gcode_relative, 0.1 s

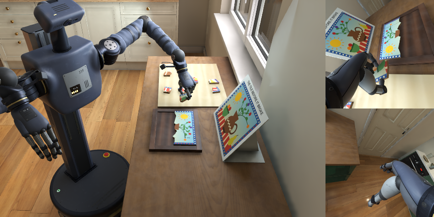R 420 -320 313, 0 0 -100, 100 0 0, 96, tips 15 -12 123, 21 106 124, 4 106 125, -13 107 122, -28 104 102. L 400 440 67, 0 1 -100, -93 38 0, 25, tips 16 -20 107, 16 -74 107, 7 -45 63, -10 -42 56, -22 -41 51. Base. Camera 1071 -532 891, -51 60 -61, 77 64 -1

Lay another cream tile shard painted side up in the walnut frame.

T2 G91 G1 X-0.6 Y-24.2 Z-3.7 A-0.1 B0.0 C-5.1 S9.4
